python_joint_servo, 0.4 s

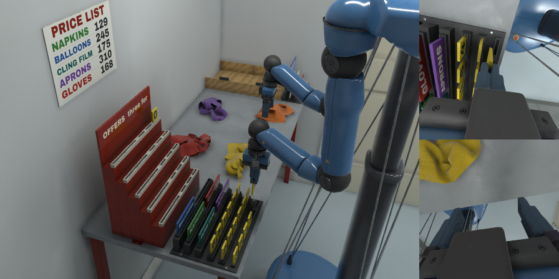R joints 24 -4 118 0 -114 -23, 370 -342 212, 0 0 -100, 0 -100 0, 94. L joints -30 -13 113 0 -100 -60, 316 80 134, 0 0 -100, -100 0 0, 5. Torso joints 845. Base. Camera 66 1286 1097, 28 -79 -54, -94 -34 1
right.servo_j([0.411, -0.068, 2.063, 0.001, -1.993, -0.410])
right.gripper.move(0.094)
left.servo_j([-0.523, -0.230, 1.967, -0.002, -1.738, -1.044])
left.gripper.move(0.005)
torso.move(0.845)
base.move(0.000, 0.000, 0.000)

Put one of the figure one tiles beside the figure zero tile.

right.servo_j([0.411, -0.070, 2.065, 0.001, -1.994, -0.409])
left.servo_j([-0.433, -0.104, 2.111, -0.047, -1.913, -1.152])
left.gripper.move(0.000)
